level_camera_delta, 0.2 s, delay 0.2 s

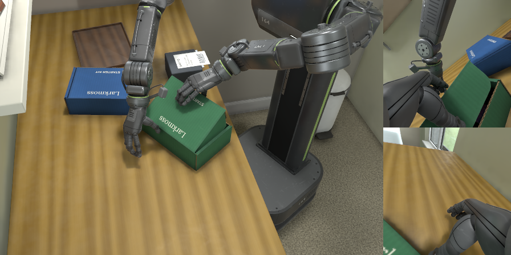R -113 899 761, 38 92 -4, -56 20 -80, 81, tips 14 -4 104, 18 89 104, 3 89 105, -11 90 102, -23 88 86. L 10 832 875, -31 95 -7, 89 31 34, 68, tips 14 1 105, 17 -81 107, 3 -79 105, -11 -79 102, -23 -78 91. Base. Camera 958, 1 74 67, 100 -1 0

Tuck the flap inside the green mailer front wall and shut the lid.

R500500500t500497499i500500500m500500500r500500500l500500499 L499502497499501503485t499495501i500498500m500500500r500499500l499499499 B500500500
